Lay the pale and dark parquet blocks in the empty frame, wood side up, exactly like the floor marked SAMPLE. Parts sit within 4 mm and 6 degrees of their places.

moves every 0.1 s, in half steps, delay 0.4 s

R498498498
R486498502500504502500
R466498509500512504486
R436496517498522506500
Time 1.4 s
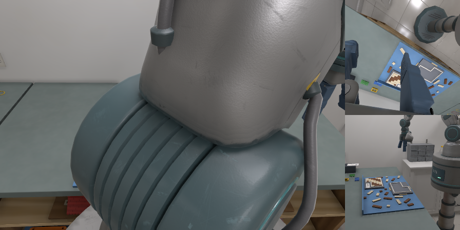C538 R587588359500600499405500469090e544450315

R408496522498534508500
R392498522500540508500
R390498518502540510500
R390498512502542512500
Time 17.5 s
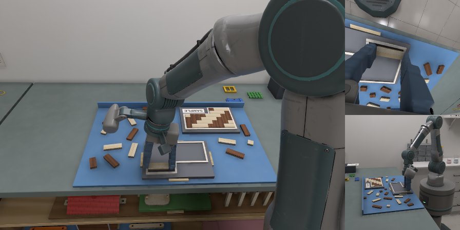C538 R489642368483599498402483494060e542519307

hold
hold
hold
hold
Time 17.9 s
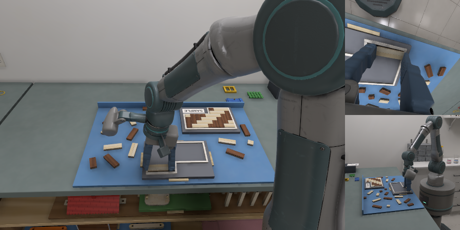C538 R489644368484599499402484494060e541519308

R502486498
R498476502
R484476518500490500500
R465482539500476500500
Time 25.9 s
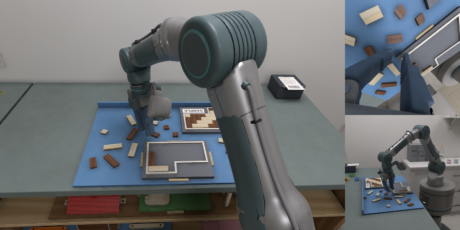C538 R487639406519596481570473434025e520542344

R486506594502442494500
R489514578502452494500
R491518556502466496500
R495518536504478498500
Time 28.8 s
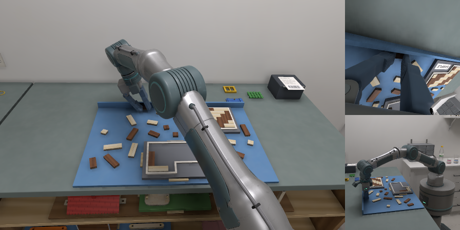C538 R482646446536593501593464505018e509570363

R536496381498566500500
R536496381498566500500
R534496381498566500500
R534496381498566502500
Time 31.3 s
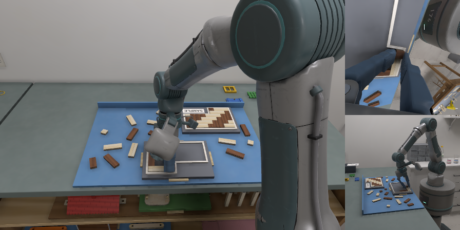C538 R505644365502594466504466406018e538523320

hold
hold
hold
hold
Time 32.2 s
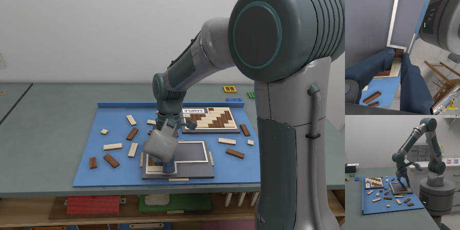C538 R504644365502594466504465406021e538523321

R403496554518516500540
R405504552516514500522
R419510545514512500500
R443514531512510502500
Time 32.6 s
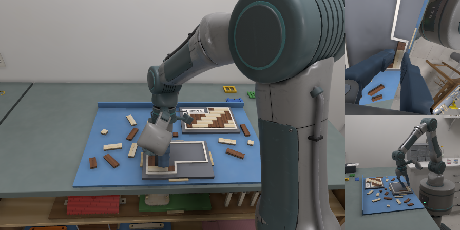C538 R497639369502595469501469405031e535524321

R466514517508506502500
R486508508
hold
hold
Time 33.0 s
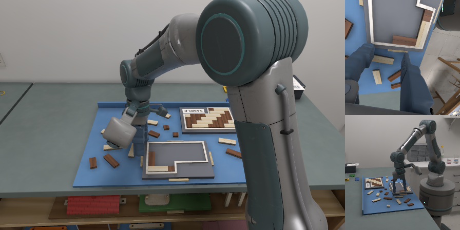C538 R479641379500598479492479403064e527528325

hold
hold
R502506500
R502514500
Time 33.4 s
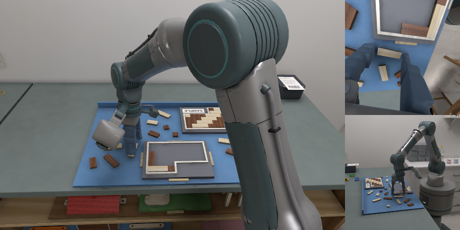C538 R474643381499598482489482402064e525530327

R502518498
R502516498
R504512498
R504506498
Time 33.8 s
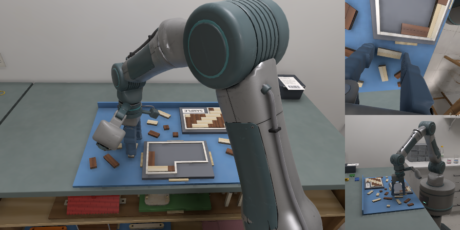C538 R475645381499598482489482402064e524530328

hold
hold
R502498498502500500494
hold
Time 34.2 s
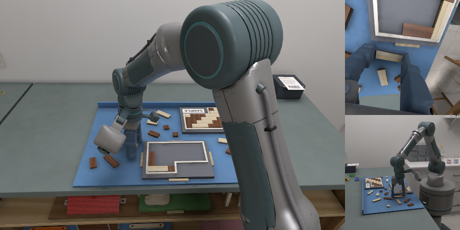C538 R475648381499598482489482402064e524531329

hold
hold
hold
hold
R500486500
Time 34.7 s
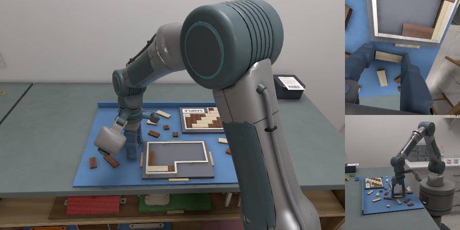C538 R475648381499599483489483402060e524531328

R502474498500504502500
R510464494500516502500
R518462490500532500500
R526470486500550500500
R532484485500562500500
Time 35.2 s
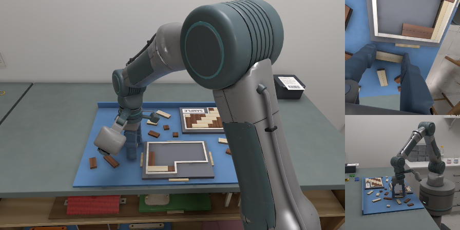C538 R475647381499599483489483402060e524530328

R534492483500566500500
R534496483500566500500
R534498483500568502500
R534498483500568502500
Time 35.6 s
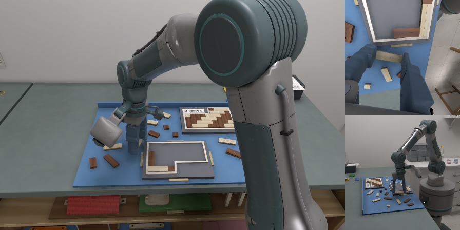C538 R478640379495599484467483407060e529526323

R534498483500568500500
R534498483500566500500
R530500485500558500500
R526502486500548500500
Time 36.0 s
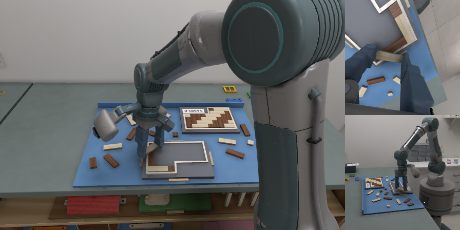C538 R485640376487599489426483434060e536522317

R518506490500534500500
R510506492500522500500
R504502496500510498500
R502498498
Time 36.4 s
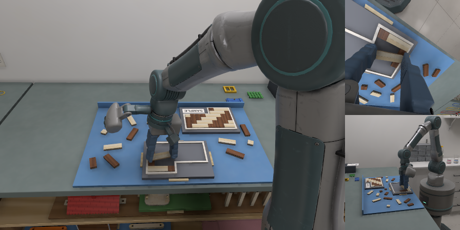C538 R492640372483598496403483481060e543519308

hold
hold
R500502498
R500504498
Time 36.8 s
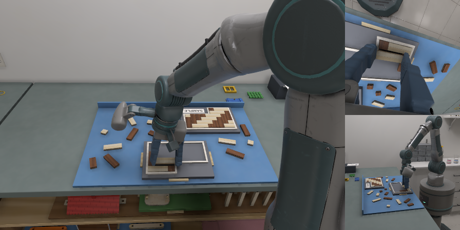C538 R494641371483599499402483495060e543518307

R500506498
R502504498
R500502498
R498500496
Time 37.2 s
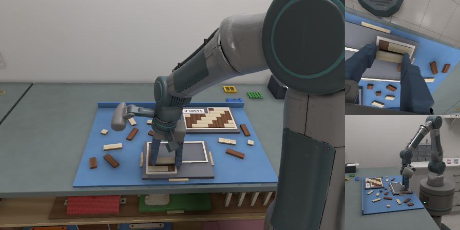C538 R494642371483599499402483494060e543519308

hold
R500500496500500500504
hold
hold
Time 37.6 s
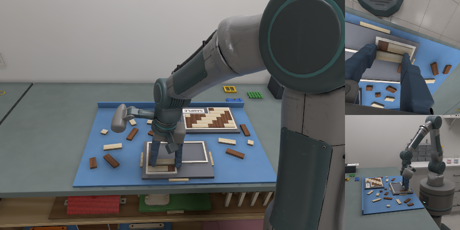C538 R494643371483599499402483494060e542519308

hold
hold
hold
R502486498
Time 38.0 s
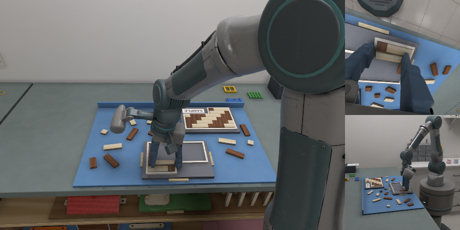C538 R493643371484599499402483494064e542519308

R498474502500502502461
R482476516500506504500
R461486531500508504500
R439494549500512506500
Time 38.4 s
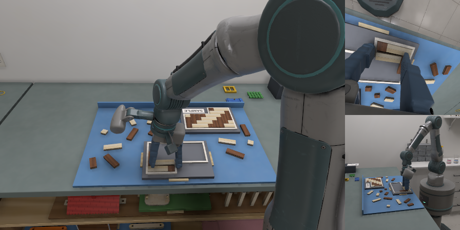C538 R494643371484599498402483494064e542519308

R425496563500516508500
R419496569502520508500
R417498569502520510500
R417496569502518510500
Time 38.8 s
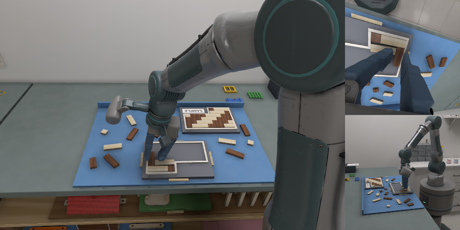C538 R486639377480598500402480501025e540520312

R419496569502518510500
R417496569504520510500
R419498567504520510500
R427506561504516510500
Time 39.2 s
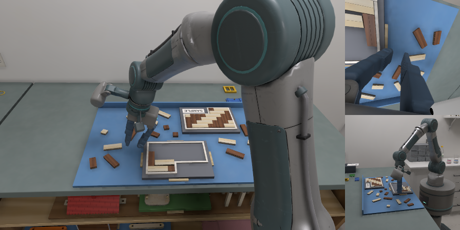C538 R468639392475597503404475514025e530526323

R441512551504514508500
R459516535504510506500
R476518522504506504500
R490510510
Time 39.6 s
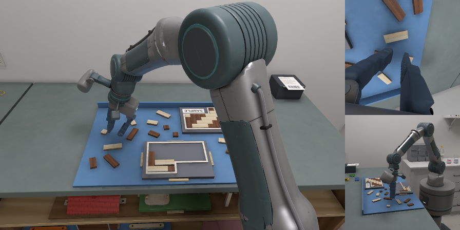C538 R452640405471595507408470526025e523532331

hold
hold
hold
R498504500
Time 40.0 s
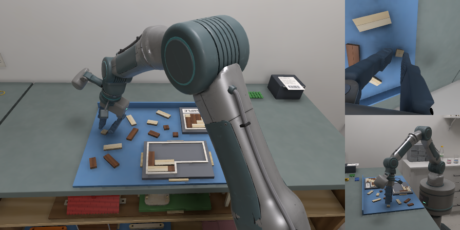C538 R444644412469594511411467531025e516539337

R494512502500500502500
R494516500
R498512500
R502508500
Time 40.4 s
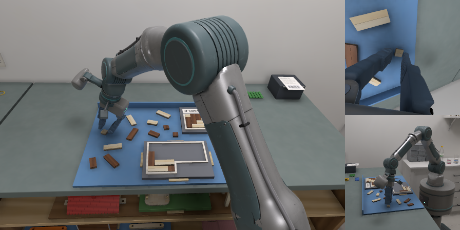C538 R444645412468594511411467531025e516539338

R502504500500502500496
R502502498
R502502498500500500500
hold
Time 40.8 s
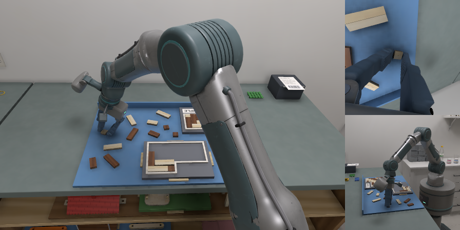C538 R443648413468594511411466531025e515540339

R502498500
R502498500500500500496
hold
R502498498
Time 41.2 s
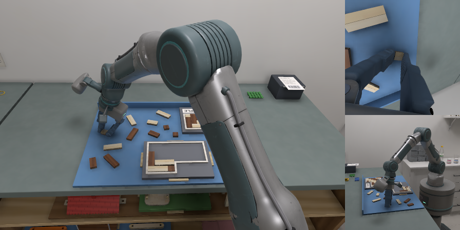C538 R443649413468594511411466531020e515541339

hold
hold
R502486498
R506474496
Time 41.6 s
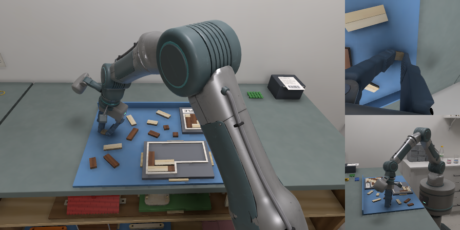C538 R443649413468594511411466531018e515541339

R522462488500494502500
R544462477500488500500
R569470463500484500500
R585484453500480500500
R593492450500476500500
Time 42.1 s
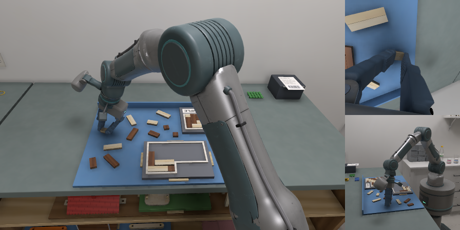C538 R443646412468594511411466531018e515540338

R595496450500476500500
R595498448498476500500
R591500450498478498500
R581502455498480498500
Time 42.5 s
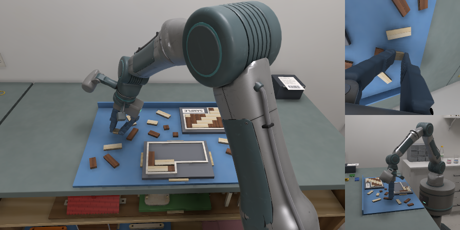C538 R461641403466594506408466516018e527530330

R569504461498482498500
R548506473500488498500
R530506483500492498500
R514504492
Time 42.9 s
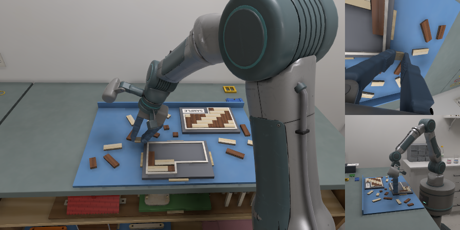C538 R480641392465594500406465501018e537524323

hold
R502498498
hold
hold
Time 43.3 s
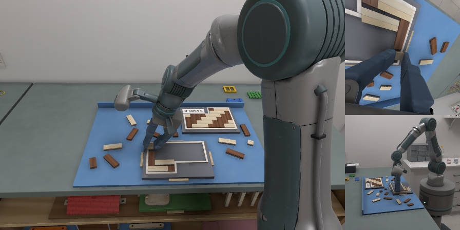C538 R487642389466594498406466495018e540523321

hold
R502502500500502500500
R504504500500504500500
R504508498
R502508498
R500506496
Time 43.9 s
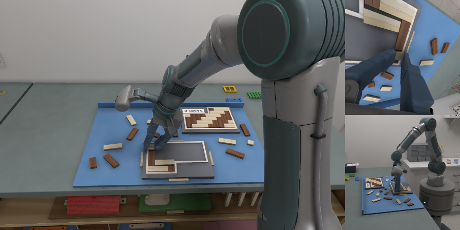C538 R487642388466594498406466495018e540523321

R500500494500500500503
hold
hold
hold
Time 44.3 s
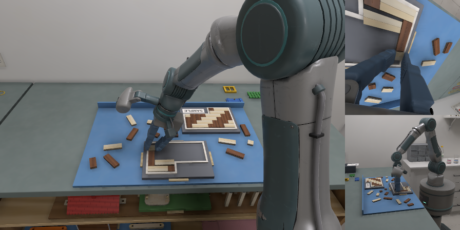C538 R487644389466594498406466497018e540523321

hold
hold
R500486498500498500500
R500476500500494500500
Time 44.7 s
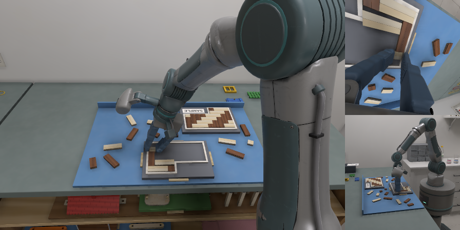C538 R487644388466594498406466497021e540523321

R494472504500484498500
R488478510500472496500
R478488516502458494500
R474496518502448494540
R472498520502442492540
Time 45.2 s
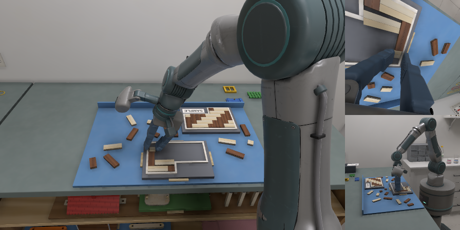C538 R487641388467594497406466493021e540523321

R472498522504442492540
R472498520506442494540
R474496520506442494521
R472496520506442494500
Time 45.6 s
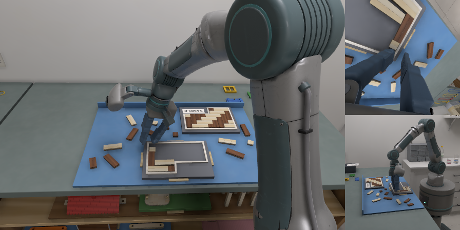C538 R482640392473596488412471463021e535527328

R472500522506444496500
R476506518506450496500
R482510516506460498500
R486512510504472498500
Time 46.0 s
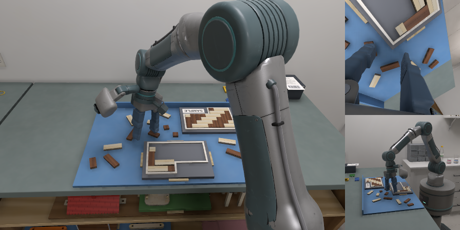C538 R476639397485597483435477427063e527533335

R492512506502482498500
R498508502502492500500
hold
hold
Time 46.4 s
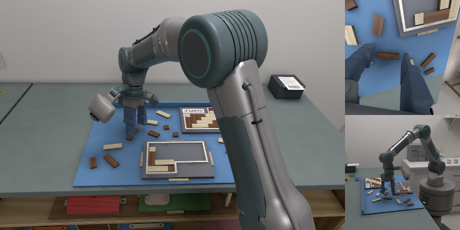C538 R471641400493598483461481410063e522536338

R502496498500500500500
hold
R500500500
R502506500
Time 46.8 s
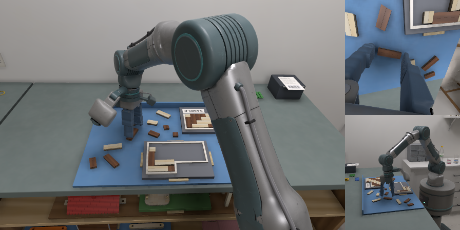C538 R470643401495599483469483406063e521538339

R502514498
R502518498
R500516498
R502510498
R502506498
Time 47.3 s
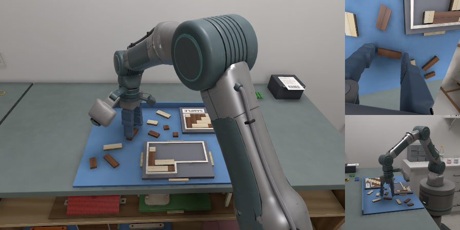C538 R470644401496599483469483406063e520539340

hold
hold
R502496498500500500495
hold
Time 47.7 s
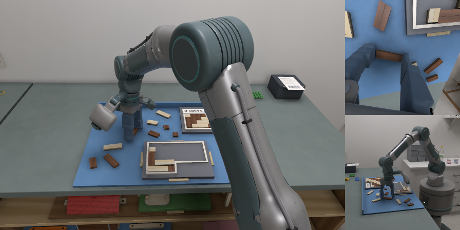C538 R470648401496599483469483406063e520540341

hold
hold
hold
hold
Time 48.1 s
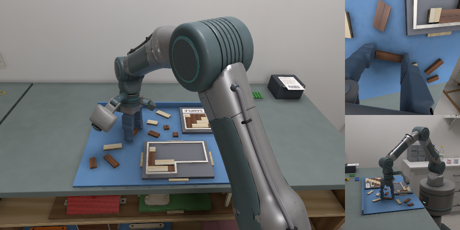C538 R470648401496598483469483406060e520540341

R502486500
R504474496500498500500
R518464484500494500500
R537462467500486500500
R557470449500480500500
R571482439500474500500
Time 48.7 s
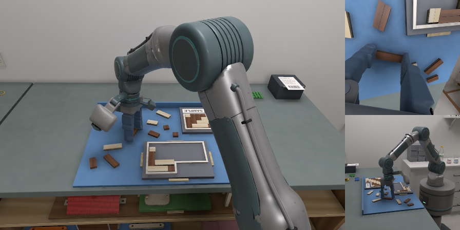C538 R470647401496598483469483406060e520539340

R575492435500472500500
R573498435498474500500
R567500441498476500500
R557502451500480500500
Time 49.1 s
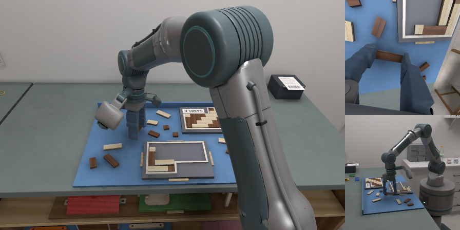C538 R478640393497599483480483403060e527531331

R539504465500486498500
R524506476498490498500
R512504488
R504500496
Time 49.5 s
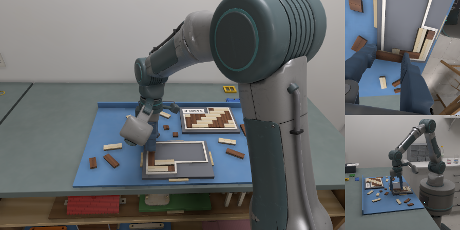C538 R492640382500598483497483402060e534525323

hold
hold
R502500498
R504504498
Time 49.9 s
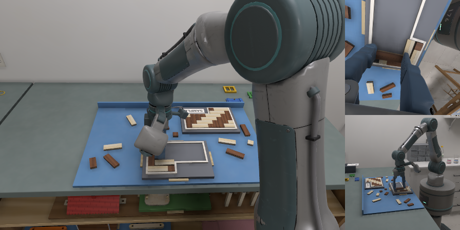C538 R498641376501598482505482402060e536523320

R504506500
R502506498
R498504492
R494500486
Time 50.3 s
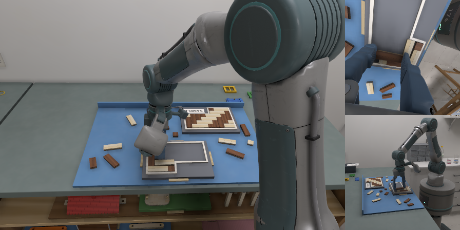C538 R498642376501598482505482402060e536523320

R496498488
hold
hold
R502496500500500500504
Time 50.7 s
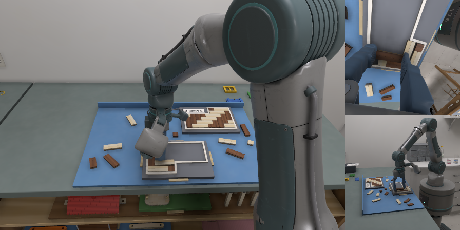C538 R498643375502598482505482402060e536523320

hold
R500498498
hold
hold
